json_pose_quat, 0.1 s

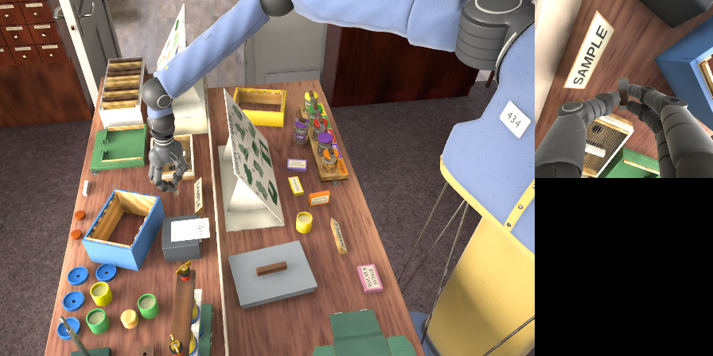R 698 -725 855, 5 0 -100, 98 20 5, 8, tips 0 -16 176, 15 14 178, -15 15 178. Base. Camera 838 367 1956, -29 -64 -72, -91 41 0
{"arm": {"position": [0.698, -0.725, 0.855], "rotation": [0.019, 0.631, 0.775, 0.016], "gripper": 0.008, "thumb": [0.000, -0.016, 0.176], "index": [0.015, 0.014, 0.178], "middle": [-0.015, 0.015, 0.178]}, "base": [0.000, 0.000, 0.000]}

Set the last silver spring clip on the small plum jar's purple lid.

{"arm": {"position": [0.674, -0.752, 0.889], "rotation": [0.015, 0.635, 0.772, 0.016], "gripper": 0.000, "thumb": [0.000, -0.002, 0.170], "index": [0.015, 0.003, 0.173], "middle": [-0.015, 0.005, 0.173]}}
